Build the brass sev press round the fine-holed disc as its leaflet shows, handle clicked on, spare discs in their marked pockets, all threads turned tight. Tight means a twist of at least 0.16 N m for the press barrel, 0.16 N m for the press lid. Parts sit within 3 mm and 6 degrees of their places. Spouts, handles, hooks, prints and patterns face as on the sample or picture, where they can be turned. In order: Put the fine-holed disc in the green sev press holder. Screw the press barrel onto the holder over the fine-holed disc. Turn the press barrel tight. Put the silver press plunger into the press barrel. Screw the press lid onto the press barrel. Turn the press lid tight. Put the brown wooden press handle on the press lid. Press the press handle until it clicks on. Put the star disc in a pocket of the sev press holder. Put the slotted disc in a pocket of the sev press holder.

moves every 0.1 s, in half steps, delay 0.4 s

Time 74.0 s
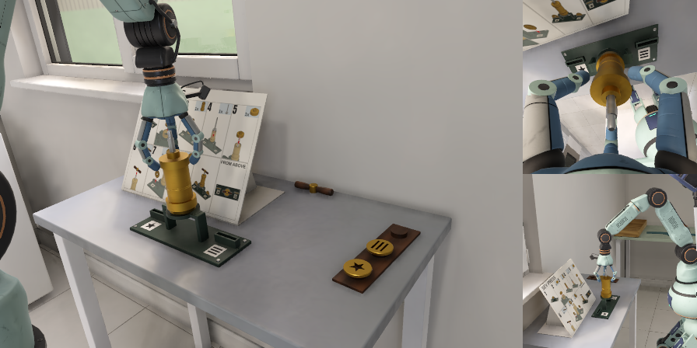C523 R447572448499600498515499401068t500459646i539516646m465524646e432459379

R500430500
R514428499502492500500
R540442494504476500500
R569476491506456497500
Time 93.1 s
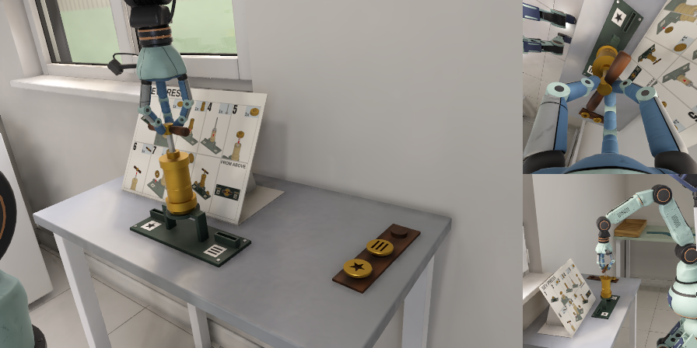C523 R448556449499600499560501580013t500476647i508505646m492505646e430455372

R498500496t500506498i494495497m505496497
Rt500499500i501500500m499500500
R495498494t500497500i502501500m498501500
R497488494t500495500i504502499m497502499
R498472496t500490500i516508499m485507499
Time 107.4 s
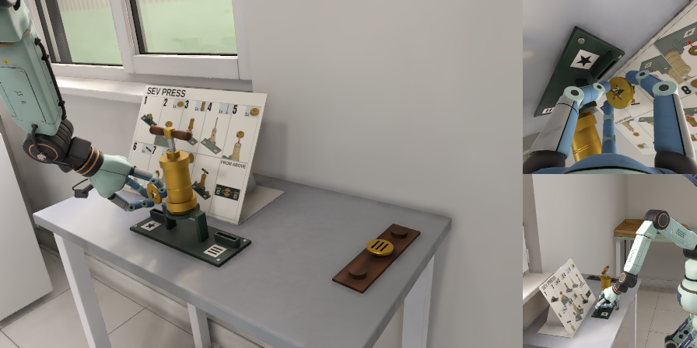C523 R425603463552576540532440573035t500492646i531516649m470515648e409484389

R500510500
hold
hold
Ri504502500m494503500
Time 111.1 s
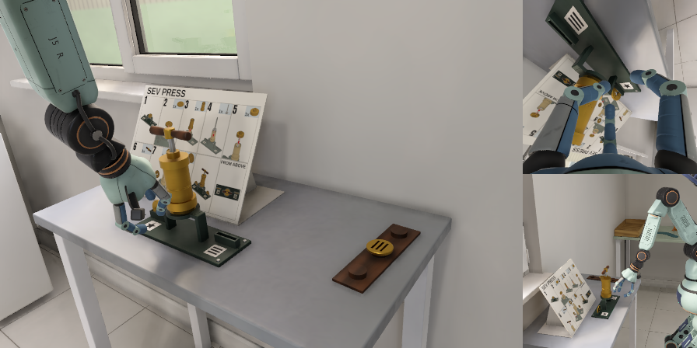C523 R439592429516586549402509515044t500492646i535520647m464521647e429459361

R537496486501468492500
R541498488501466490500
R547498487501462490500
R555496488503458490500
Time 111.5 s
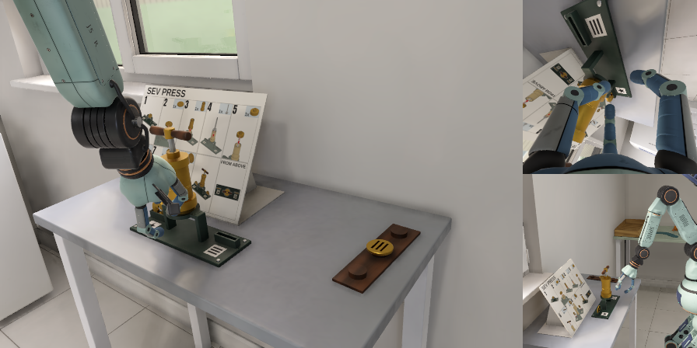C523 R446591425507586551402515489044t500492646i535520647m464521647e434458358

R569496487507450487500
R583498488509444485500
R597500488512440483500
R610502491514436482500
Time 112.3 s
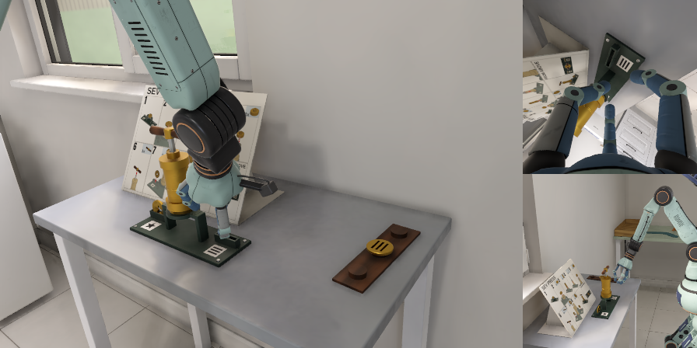C523 R472590420486582556433534434044t500492646i535520647m464521647e452461355

R618520498528448479500
R619524500528450479500
R615526502528454479500
R611528503528458479500
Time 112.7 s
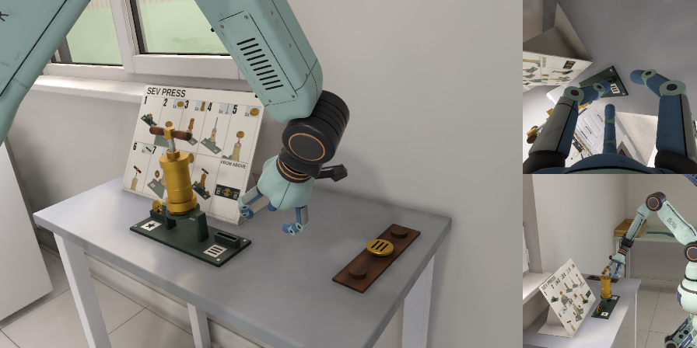C523 R497591419470576557474552418044t500492646i535520647m464521647e471473356

R601524504526464479500
R587522503524468483500
R562516502519478488500
R538510502513488491500
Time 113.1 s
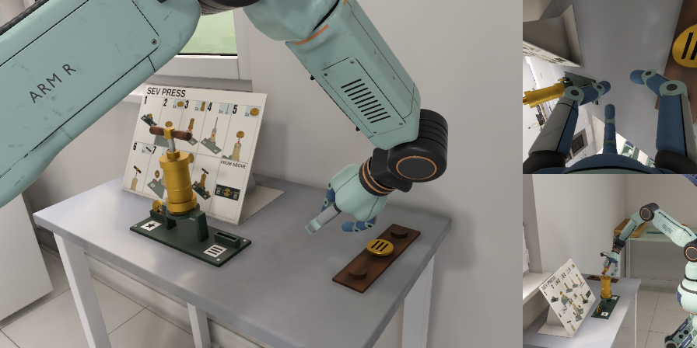C523 R522596418458569559514569429044t500492646i535520647m464521647e490493355

R518502502
hold
R500498502500500500500
hold
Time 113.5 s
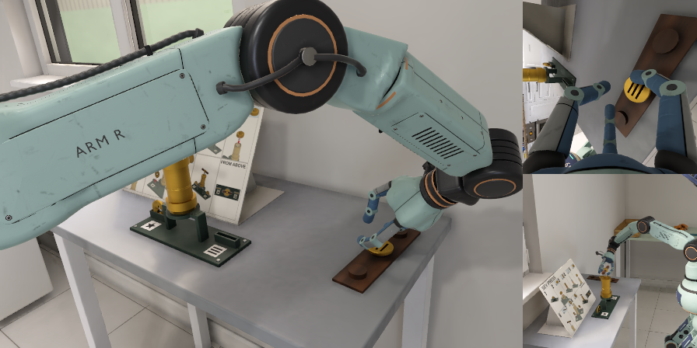C523 R541601418452565559537576447044t500492646i535520647m464521647e501516353

R500500500
R500504500
R496518500500504500500
R492534501500506500500
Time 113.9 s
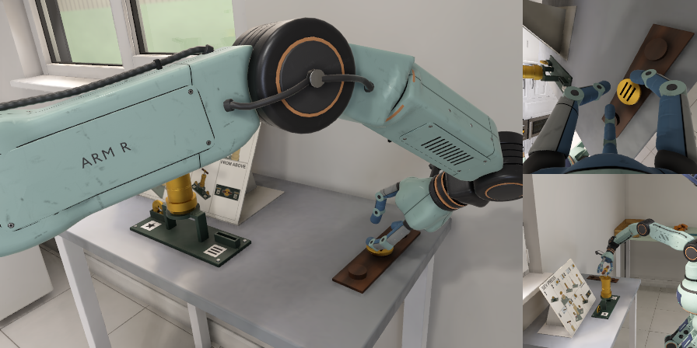C523 R543602419452564560540577450044t500492646i535520647m464521647e502519353

R494538503
R496536500500502500500
R500522500
hold
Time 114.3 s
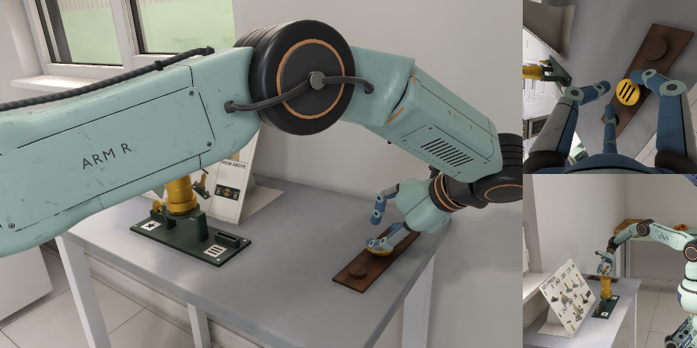C523 R542603419452564560540577450044t500492646i535520647m464521647e502519353

hold
hold
Ri496497501m504498501
hold
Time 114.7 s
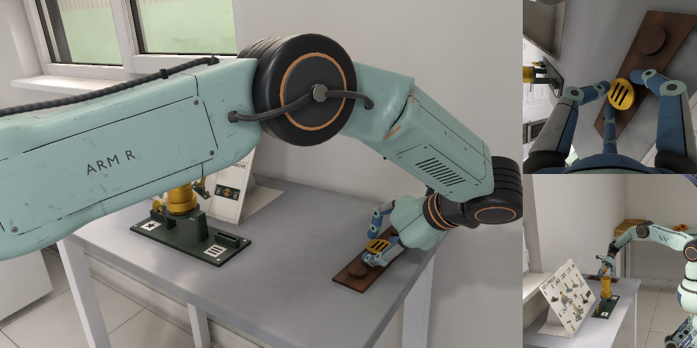C523 R542610419453564561539577449044t500492646i535520647m464521647e503522353

Ri495497501m504498501
Ri494497500m505497500
Ri494497500m505497500
Ri493497499m505497500
Ri493497499m506497500
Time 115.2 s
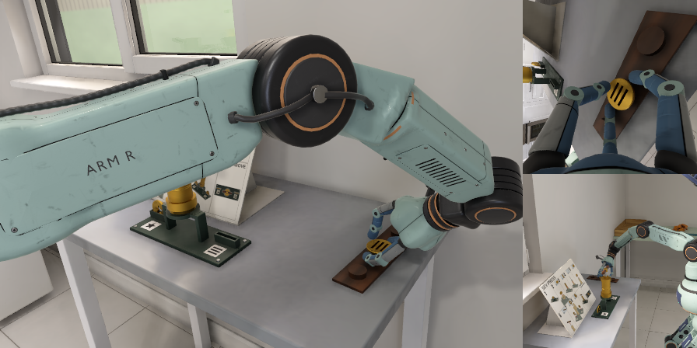C523 R542610419454564561539577449040t500492646i533519648m467520647e503522353

Rm507497499
hold
Rm507498499
hold
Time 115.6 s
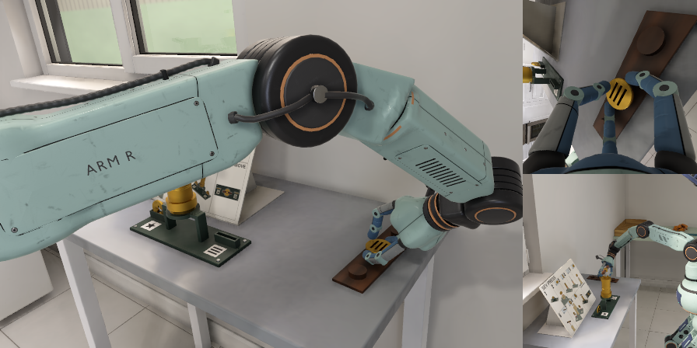C523 R542610419454564561539577449036t500492646i529516648m468517648e503522353

hold
R498482500498502500500
R494466501496506504500
R482460502485522514500
R468470505474538525500
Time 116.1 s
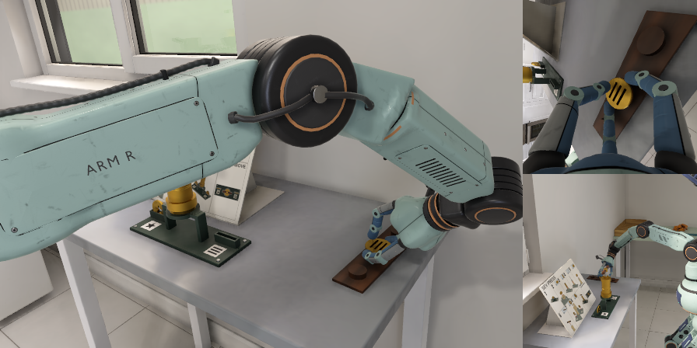C523 R542610419454564561539577449035t500492646i529516648m469516649e503522353

R458480506471550533500
R454494507470556537500
R454498507468558537500
R453498509470558537500
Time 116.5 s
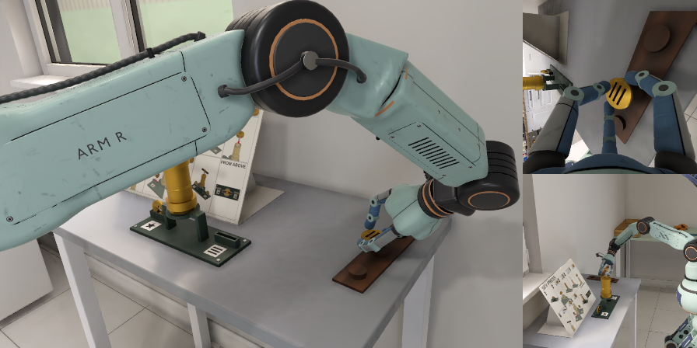C523 R539604419456566562527575439035t500492646i530515648m469516649e501515353

R453498509472558539500
R454498507474558539500
R454498507476560539500
R453498509478562538500
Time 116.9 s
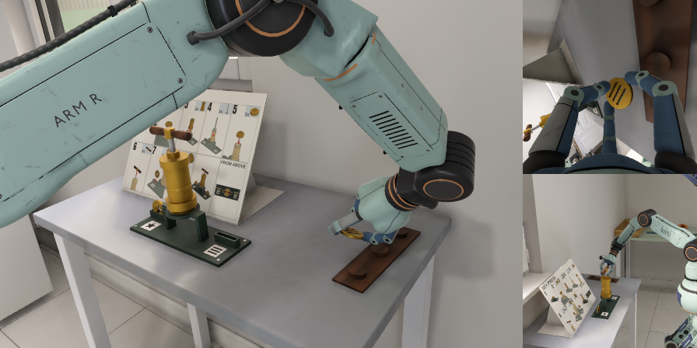C523 R530602421464569563478559423035t500492646i530515648m469516649e494501355

R454500507478562538500
R454500507480560540500
R454498507484560540500
R455498509486562540500
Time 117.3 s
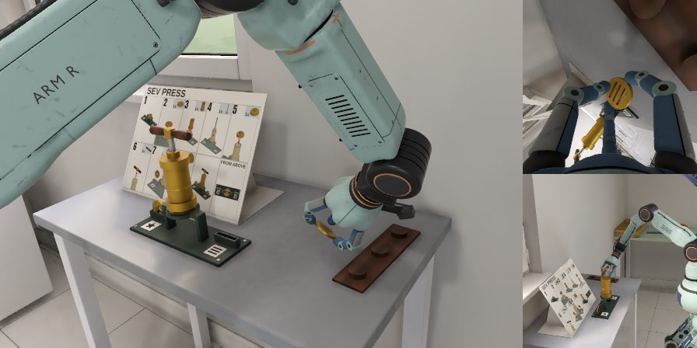C523 R520602423472572564432532435035t500492646i530515648m469516649e487491357

R455498509486562540500
R453498509488562539500
R452498507490562539500
R454500507492564541500
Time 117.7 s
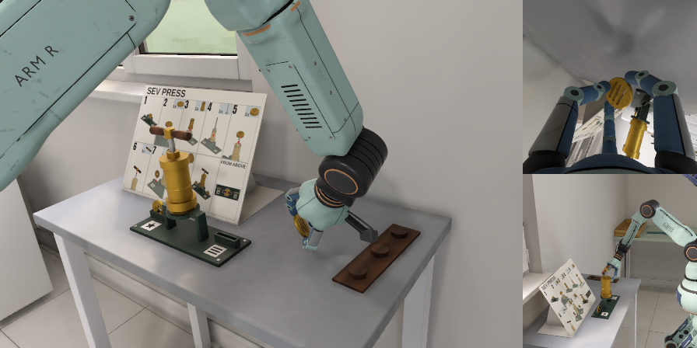C523 R510602424481574565404500472035t500492646i530515648m469516649e480484359

R454500507494564541500
R455498509496562541500
R455498509498562540500
R452500507500564540500
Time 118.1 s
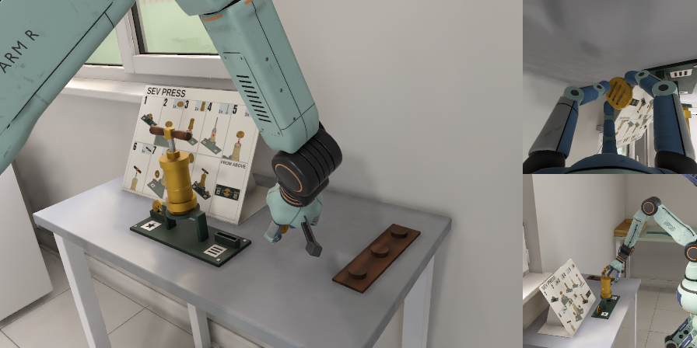C523 R500602426490575565406471519035t500492646i530515648m469516649e473478361

R452500507500562540500
R455498509502562540500
R457500508506562540500
R454500507508562539500
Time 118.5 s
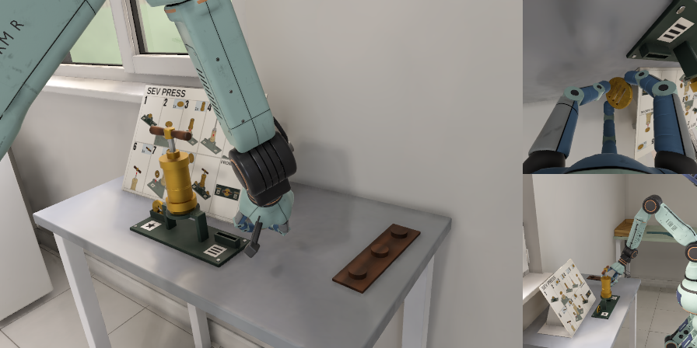C523 R491602428499575566439448559035t500492646i530515648m469516649e466474363

R454498507508564541500
R454498507510562541500
R456500506512558539500
R461500508514554535500
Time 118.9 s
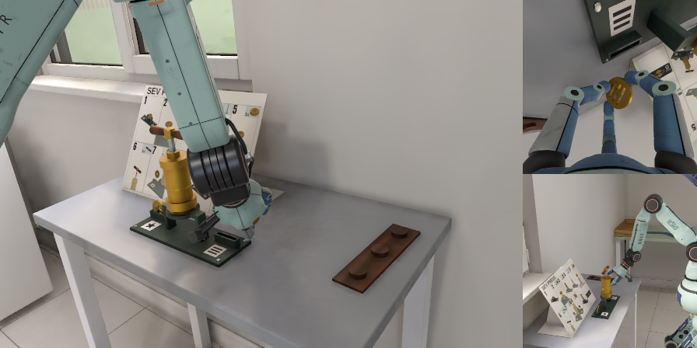C523 R481602429509575566490435575034t500492646i530515648m469516649e459472366

R470500505511542527500
R480500504508526517500
R490500501503512508500
hold
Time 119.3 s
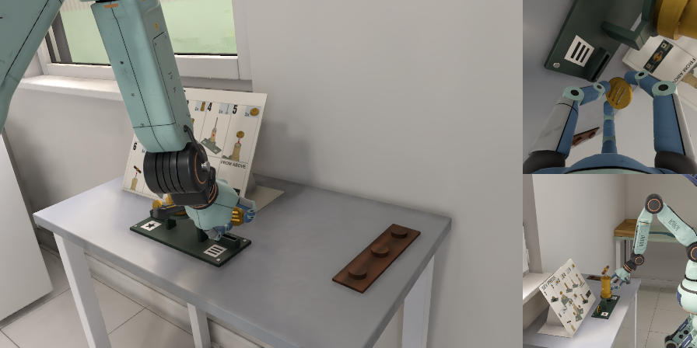C523 R471602431517573566543434562034t500492646i530515648m469516649e451471370

hold
hold
hold
hold
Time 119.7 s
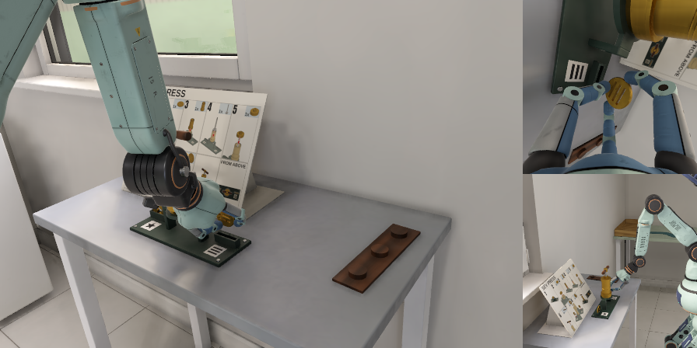C523 R468602431521573566560438550034t500492646i530515648m469516649e447471372

R500500502
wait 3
R498512498500500502500
R498526496498498502500
R498530498498498502500
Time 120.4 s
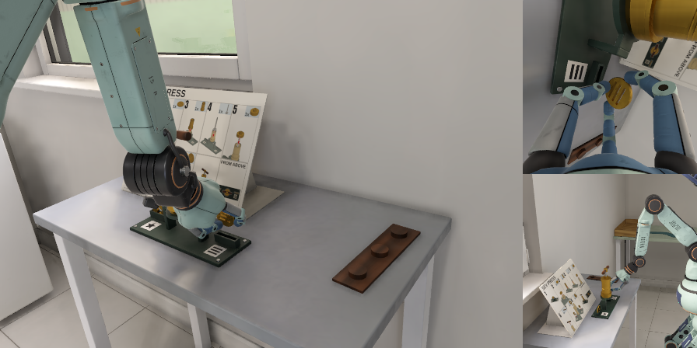C523 R468602432521573566559437551034t500492646i530515648m469516649e447471372

R500524498
R500520498
R500514500
R500508500
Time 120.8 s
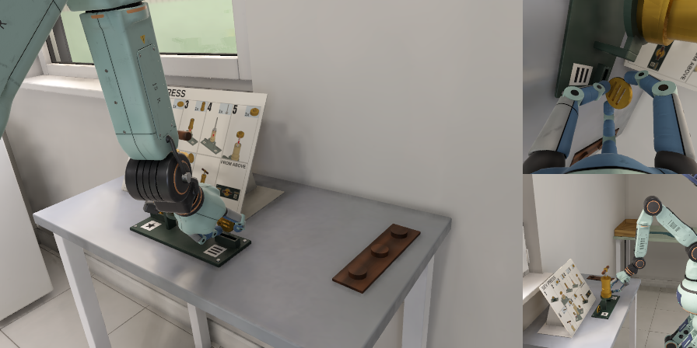C523 R467605431519573565560438552034t500492646i530515648m469516649e448473374

hold
hold
Ri506503500m496502500
Rm494503500
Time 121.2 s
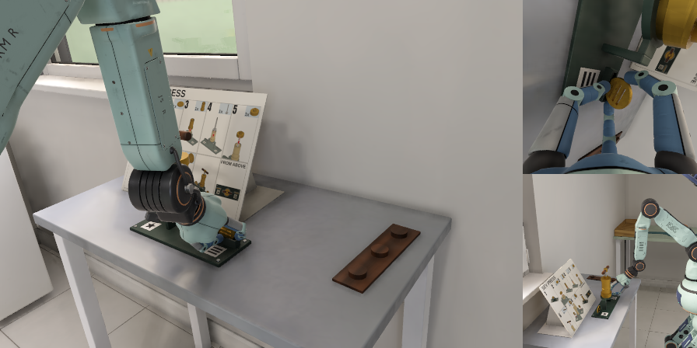C523 R467609431519573565560439552035t500492646i529515648m469516649e450477377

Ri506503500m494504500
Ri505504499
Ri502503499m499501499
Rm500501499
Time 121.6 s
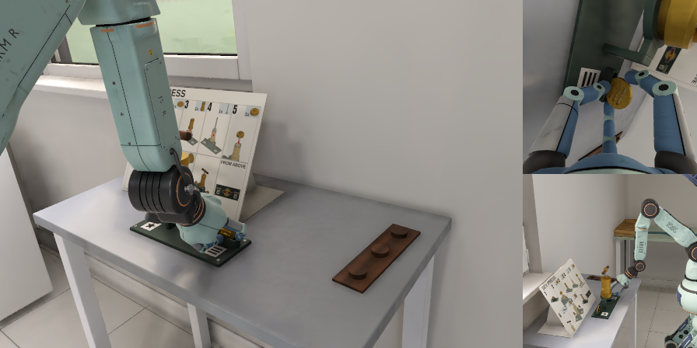C523 R467609431519573565560439552037t500492646i531516648m467517649e450477377

Rm501501499
Ri499501499m501501499
hold
Rm500500499
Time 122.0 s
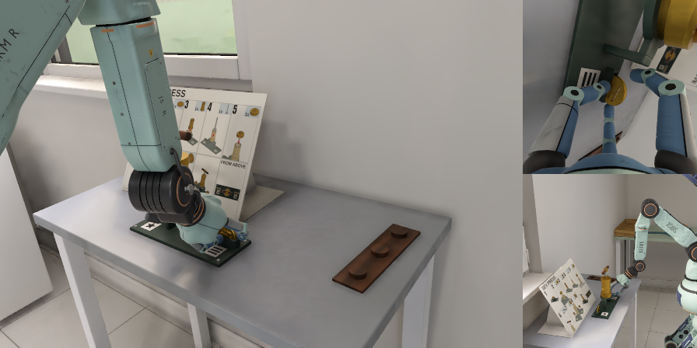C523 R467609431519573565560439552045t500492646i536520648m463520648e450477377

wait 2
R498486496t500476501i496497500m504498500
R497468492t500470500i502501500m499501500
R499448486t500471500m498501500
R500434480t500483499
R504424476
R509420473
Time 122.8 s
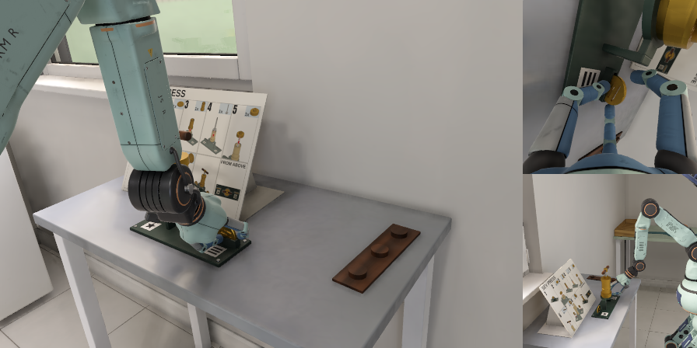C523 R467608431519573565560439552046t500488647i535520647m465520647e450476376

R509418471
R509424473
R508440479
R505462487498500500500
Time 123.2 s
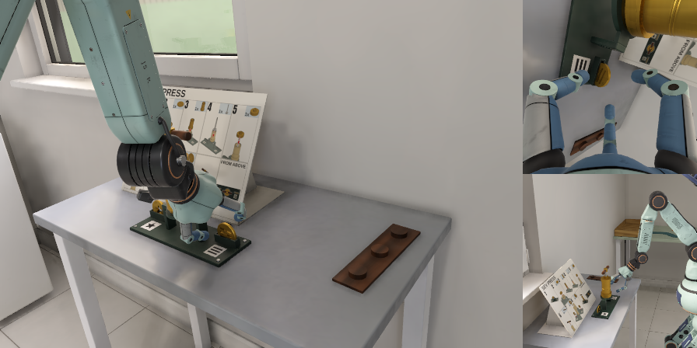C523 R467595427519573565560439551069t500458647i537521647m463521647e445464364

R502482496
hold
hold
hold
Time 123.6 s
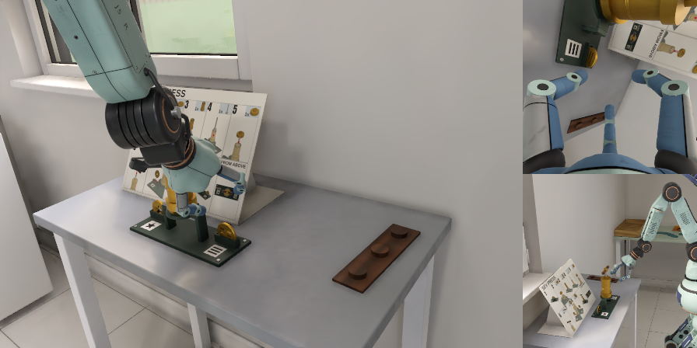C523 R469579421519573565560439551070t500457647i537522647m463521647e439454348

hold
hold
hold
hold
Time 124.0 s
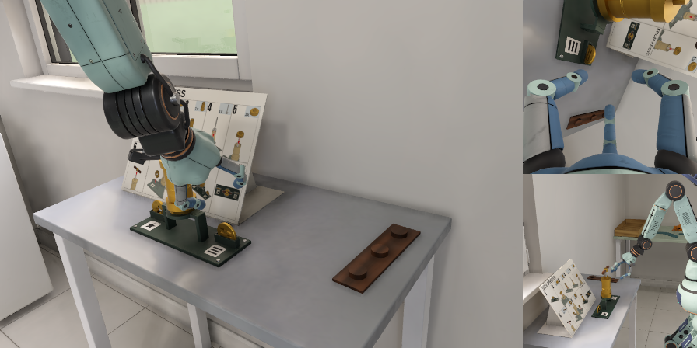C523 R469576421519574565560439552070t500457647i537522647m463521647e437452345

hold
hold
hold
hold
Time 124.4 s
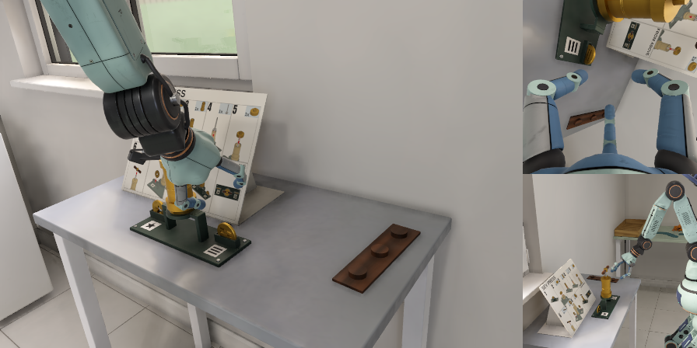C523 R469576421519574565560439552070t500457647i537522647m463521647e437452345

hold
hold
hold
hold
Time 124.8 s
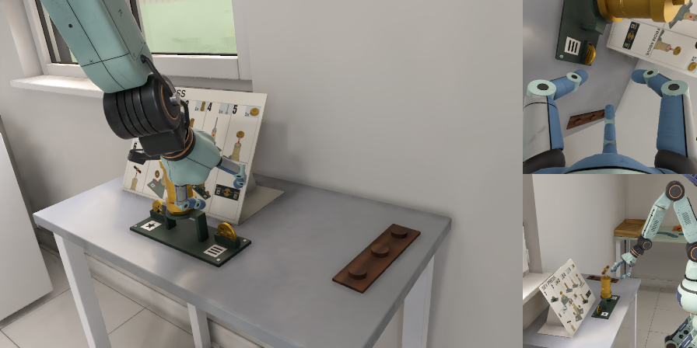C523 R469576421519574565560439552070t500457647i537522647m463521647e437452345

done
